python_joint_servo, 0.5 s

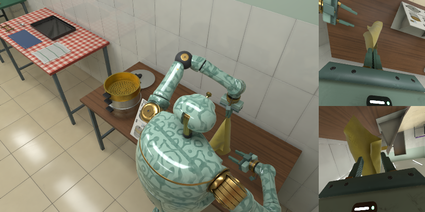R joints 33 35 -54 88 130 -60 -68, 404 -33 222, -4 94 -34, -100 -4 0, 50. L joints 126 22 -120 101 143 -83 102, 434 94 439, 0 -1 -100, -23 97 -1, 2. Torso joints 457. Base. Camera -405 -419 1462, 41 56 -72, 80 -59 -1
right.servo_j([0.568, 0.602, -0.949, 1.541, 2.277, -1.044, -1.178])
right.gripper.move(0.050)
left.servo_j([2.196, 0.385, -2.096, 1.755, 2.497, -1.456, 1.788])
left.gripper.move(0.002)
torso.move(0.457)
base.move(0.000, 0.000, 0.000)

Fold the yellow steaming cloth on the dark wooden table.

right.servo_j([0.567, 0.536, -0.976, 1.513, 2.220, -1.010, -1.175])
right.gripper.move(0.040)
left.gripper.move(0.004)
